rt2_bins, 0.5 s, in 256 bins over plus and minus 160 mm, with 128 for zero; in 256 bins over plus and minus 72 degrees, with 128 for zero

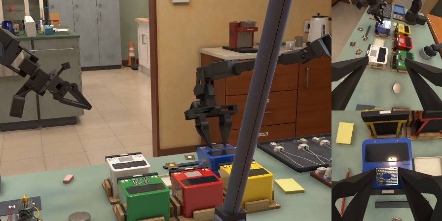R 376 -169 96, -42 1 -91, 4 100 0, 39. L 351 202 250, -8 -75 -66, -99 0 13, 66. Camera -676 387 494, 91 -35 -25, -36 -93 -2

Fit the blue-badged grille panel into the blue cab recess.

0 129 127 127 128 128 128 45 128 128 128 128 128 128 0
